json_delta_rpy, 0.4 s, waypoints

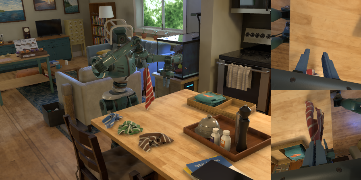R 424 -26 344, -1 34 -94, -100 -2 0, 3. L 411 182 140, 2 -18 -98, 100 2 1, 30. Base. Camera 1977 -1176 843, -78 53 -33, 57 82 -5

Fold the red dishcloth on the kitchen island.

{"right": {"position": {"x": -0.6, "y": 0.6, "z": -0.5}, "grip": 0.05}, "left": {"position": {"x": -0.1, "y": 0.2, "z": -0.5}, "rotation": {"roll": -0.2, "pitch": 0.2, "yaw": 0.9}}, "base": {"forward": 0.2, "left": -0.1, "turn_left": 0.0}}
